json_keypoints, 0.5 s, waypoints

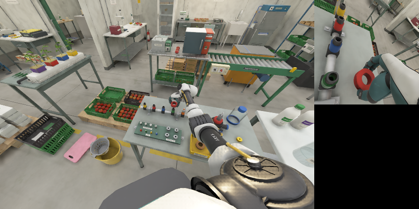R 600 -408 30, 0 0 -100, 90 43 0, 49, tips 15 14 124, 24 77 125, 6 77 125, -10 40 60, -21 40 54. Base. Head -22 46. Camera 67 -36 685, 64 -26 -72, -38 -93 0
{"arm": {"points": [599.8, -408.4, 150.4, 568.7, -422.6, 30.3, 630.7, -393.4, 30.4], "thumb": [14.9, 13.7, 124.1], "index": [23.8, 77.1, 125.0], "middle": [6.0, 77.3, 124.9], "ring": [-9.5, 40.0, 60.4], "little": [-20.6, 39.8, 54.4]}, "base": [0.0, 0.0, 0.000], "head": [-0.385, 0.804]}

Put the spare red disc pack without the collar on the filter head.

{"arm": {"points": [600.3, -408.8, 254.8, 575.7, -419.8, 134.8, 624.5, -396.5, 134.8], "thumb": [16.3, 36.3, 120.2], "index": [22.5, 65.3, 123.2], "middle": [6.0, 66.5, 122.1], "ring": [-9.5, 41.0, 57.5], "little": [-20.9, 40.7, 51.7]}, "base": [-0.1, -0.1, 0.000]}
